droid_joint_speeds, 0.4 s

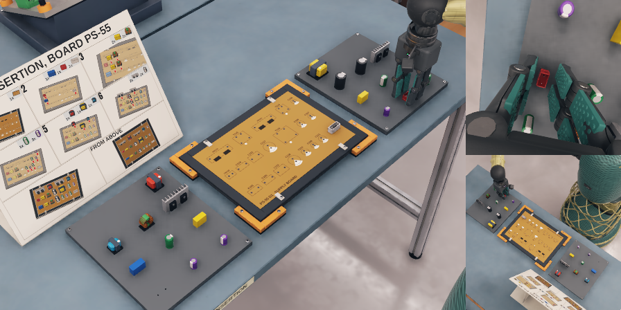R joints 131 66 57 118 -74 -88 -48, 619 -358 37, 0 0 -100, 100 9 0, 26. Torso joints 440. Camera -69 724 1102, 53 -44 -72, -63 -77 0

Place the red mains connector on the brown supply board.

[0.00, 0.00, 0.00, 0.00, 0.00, 0.01, 0.00, 1.00, 0.000]
